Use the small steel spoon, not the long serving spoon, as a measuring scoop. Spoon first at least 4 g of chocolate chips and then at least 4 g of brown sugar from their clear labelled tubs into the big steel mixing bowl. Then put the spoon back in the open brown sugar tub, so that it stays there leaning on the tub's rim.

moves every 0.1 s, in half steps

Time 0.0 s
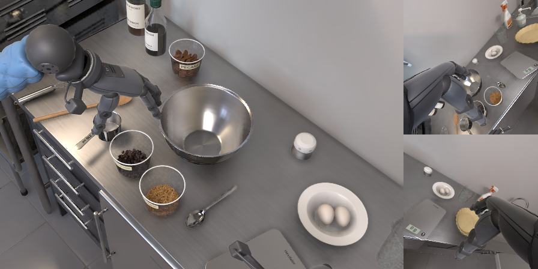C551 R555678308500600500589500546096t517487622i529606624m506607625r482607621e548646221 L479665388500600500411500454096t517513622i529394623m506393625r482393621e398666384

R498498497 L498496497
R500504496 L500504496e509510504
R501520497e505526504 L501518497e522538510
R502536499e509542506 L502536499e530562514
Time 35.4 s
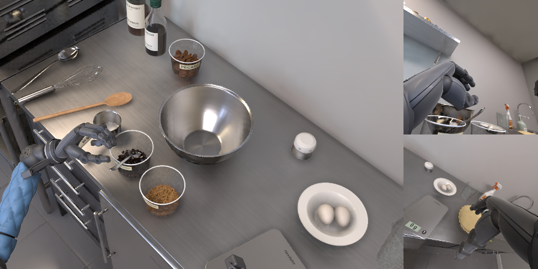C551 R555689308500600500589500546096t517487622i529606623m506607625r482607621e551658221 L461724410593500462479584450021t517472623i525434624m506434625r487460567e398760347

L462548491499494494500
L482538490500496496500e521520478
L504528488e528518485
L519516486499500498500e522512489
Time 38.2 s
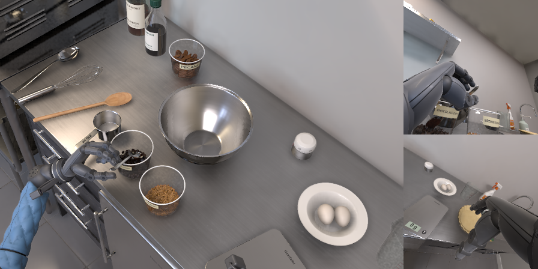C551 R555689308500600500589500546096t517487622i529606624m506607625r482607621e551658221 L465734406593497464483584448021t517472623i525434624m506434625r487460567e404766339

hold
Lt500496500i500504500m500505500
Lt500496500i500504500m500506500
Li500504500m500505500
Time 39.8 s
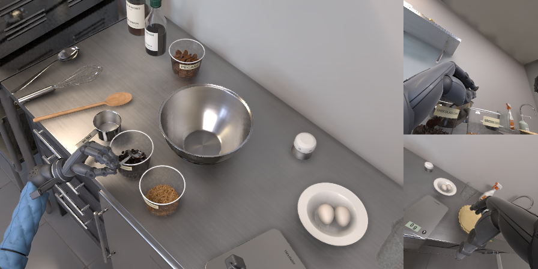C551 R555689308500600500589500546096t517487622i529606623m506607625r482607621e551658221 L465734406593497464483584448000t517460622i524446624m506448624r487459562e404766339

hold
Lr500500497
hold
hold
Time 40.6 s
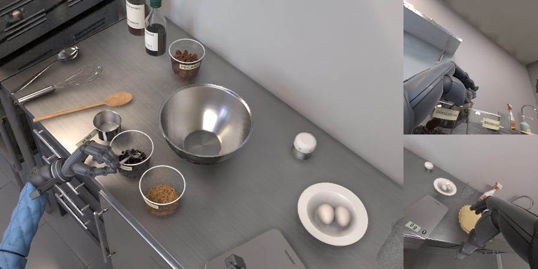C551 R555689308500600500589500546096t517487622i529606623m506607625r482607621e551658221 L465732406594496466484582446000t517460622i524446624m506448624r487459557e404767337

L505458492482488502500
L505454492482488502500
L505452492482486502500
L503456493482488502500
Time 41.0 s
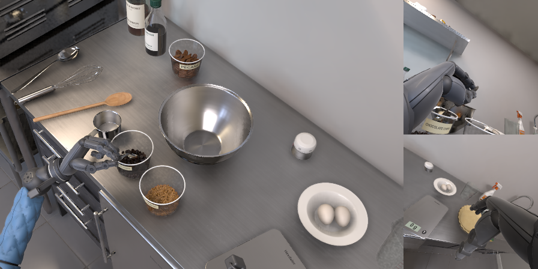C551 R555689308500600500589500546096t517487622i529606624m506607625r482607621e551658221 L466723405597494476489574433000t517460622i524446624m506448624r486457556e400767332

L503464493484490500500e474494488
L502476496490492499500e480494494
L501488497e495498499
hold
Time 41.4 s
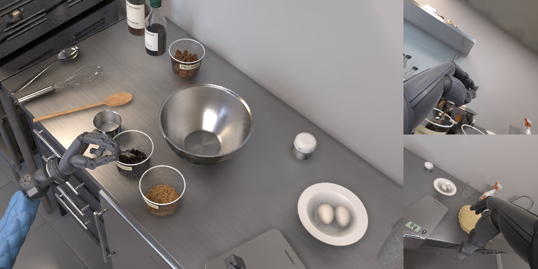C551 R555689308500600500589500546096t517487622i529606623m506607625r482607621e551658222 L467718405598492482492568427000t517460622i524446624m506448624r486457556e396766330

hold
hold
L499496498492500502500
L497496499484500505500
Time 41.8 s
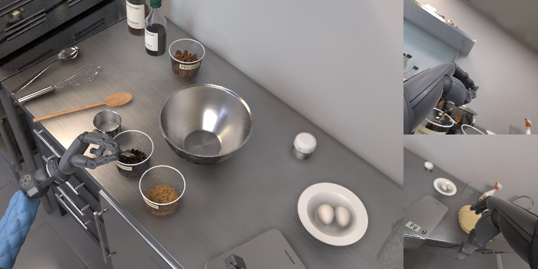C551 R555689308500600500589500546096t517487622i529606623m506607625r482607621e551658222 L467718406598492482492566425000t517460622i524446624m506448624r486457556e395766330

L498500501481500507500
L499506503481500507500
L501514502486500504500
L501518502491500501500
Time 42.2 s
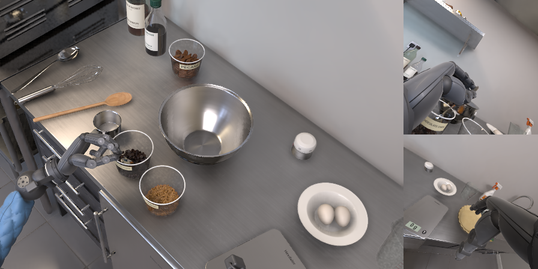C551 R555689308500600500589500546096t517487622i529606623m506607625r482607621e551658221 L467720406598494483489555417000t517460622i524446624m506448624r486457556e388763329

L500524500
L499524498503500501500
L498524497511500498500
L498522497516500495500
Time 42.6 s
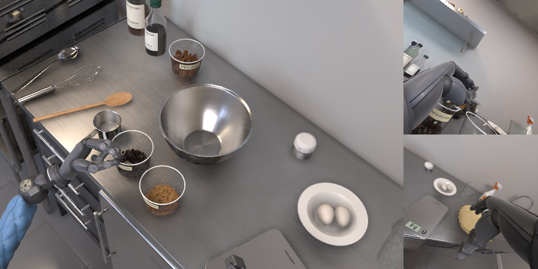C551 R555689308500600500589500546096t517487622i529606624m506607625r482607621e551658221 L467726407598494483489557418000t517460622i524446624m506448624r486457556e392765327

L501520497518500496500
L499518498520500495500
L498518501520500495500
L500516504518500496500
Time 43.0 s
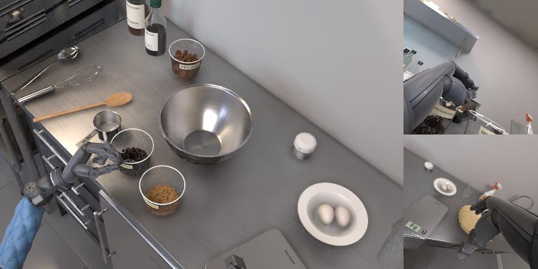C551 R555689308500600500589500546096t517487622i529606624m506607625r482607621e551658222 L467730407598492482492569428000t517460622i524446624m506448625r486457556e402769327

L502514503516500495500
L500512504514500496500
L500508504514500496500
L500506500514500496500
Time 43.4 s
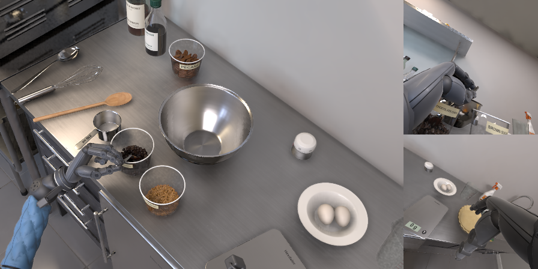C551 R555689308500600500589500546096t517487622i529606624m506607625r482607621e551658222 L468733409598491481495577436000t517460622i524446624m506448625r486457556e407770330

L500504496515500498500
L498500492517500497500
L496498490516500495500
L496498486516500495500
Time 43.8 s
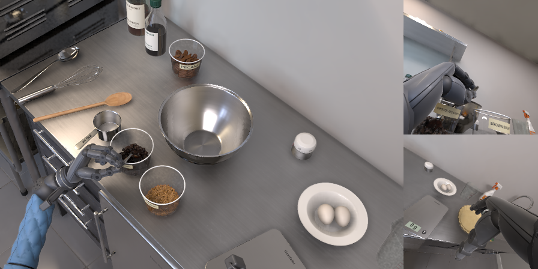C551 R555689308500600500589500546096t517487622i529606624m506607625r482607621e551658222 L467734408598490480497584446000t517460622i524446624m506448624r486457556e411770332

L496498486518500496500
L496498486520502495500
L495498484522502494500i498520490m500518489
L495498484522500494500
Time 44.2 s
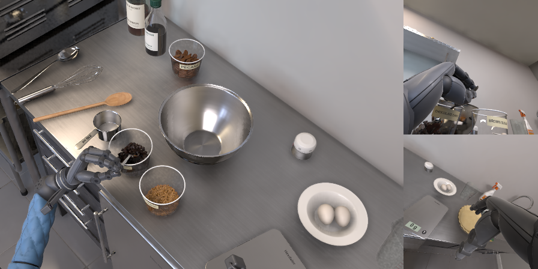C551 R555689308500600500589500546096t517487622i529606624m506607625r482607621e551658221 L467735405597490478501591459000t517460622i524446624m506449624r486457556e414770333

L495500484525500492500
L495502484528500492500
L497498483530500491500e507494519
L496496482530502491500e505494520
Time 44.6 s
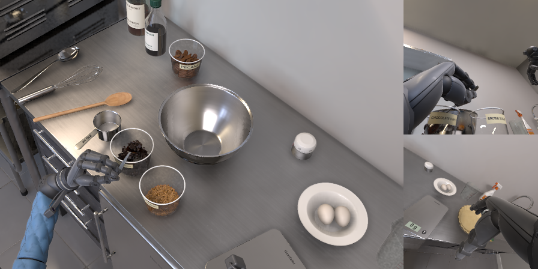C551 R555689308500600500589500546096t517487622i529606623m506607625r482607621e551658221 L466735402597488477507597478000t518460622i524446624m506449624r486457556e416769336

L494492483529502494500
L494488483529500494500
L494486483531500497500
L496488486532500502500
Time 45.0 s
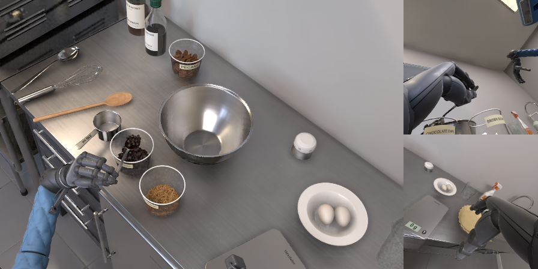C551 R555689308500600500589500546096t517487622i529606624m506607625r482607621e551658221 L465734398596490474510599500000t518460622i524446624m506449624r486457556e417768340

L496488490533502503500
L497490495531502505500
L498492497526500505500
L498494497521500504500m500517490
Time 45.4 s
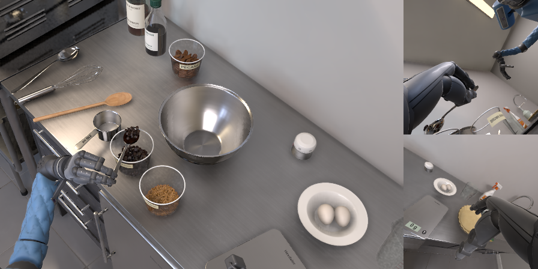C551 R555689308500600500589500546096t517487622i529606623m506607625r482607621e551658221 L464733397596500472507597523000t518460622i524446624m506449624r486457556e416765346

L498496497513500502500
hold
hold
hold
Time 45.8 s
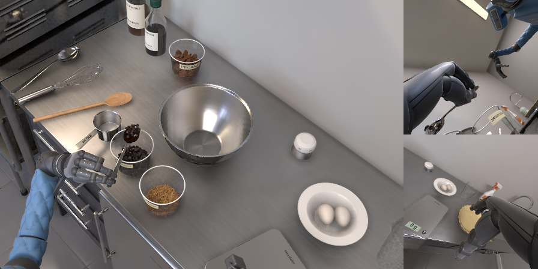C551 R555689308500600500589500546096t517487622i529606624m506607625r482607621e551658221 L464733397596502472506596528000t518460622i524446624m506449624r486457556e416765347

hold
hold
L502480499503500501500
L505464501504500500500
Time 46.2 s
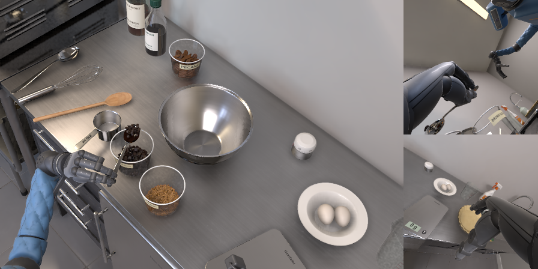C551 R555689308500600500589500546096t517487622i529606624m506607625r482607621e551658221 L464732398596502472506596528000t518460622i524446624m506449624r486457556e416764348

L508456502506500499500
L508454502506500499500
L510450501506500499500
L511448503506500499500
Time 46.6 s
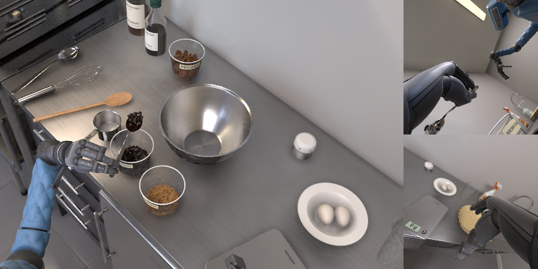C551 R555689308500600500589500546096t517487622i529606624m506607625r482607621e551658221 L466724399596503472506595532000t518460622i524446624m506449624r486457556e418762351

L516448504e506484525
L522450505503500498500
L532456506
L542460507500502500500
